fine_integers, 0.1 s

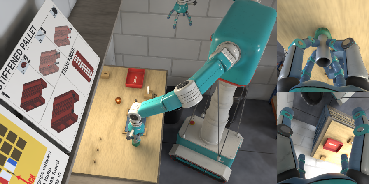R 390 -48 360, 0 0 -100, 0 100 0, 126, tips 0 -73 123, 72 0 123, 0 72 123, -72 0 123. L 301 653 83, 2 1 -100, 64 76 2, 21, tips 0 17 122, 17 0 122, 0 -17 122, -17 0 122. Base. Camera -129 1388 1388, 33 -58 -74, -87 -49 0
39005,-4827,36003,0,-31403,-11,12610,0,-7256,12322,7239,0,12327,0,7238,12328,-7241,0,12327,30071,65348,8287,10719,29353,267,2053,0,1731,12193,1673,0,12165,0,-1662,12188,-1702,0,12220,0,0,0

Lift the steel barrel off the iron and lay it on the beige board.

39060,-4747,36002,0,-31408,0,12610,0,-7253,12323,7235,0,12329,0,7235,12329,-7235,0,12329,30030,65376,7989,10730,29370,230,2401,0,1969,12190,1922,0,12161,0,-1912,12184,-1947,0,12216,14,9,-1
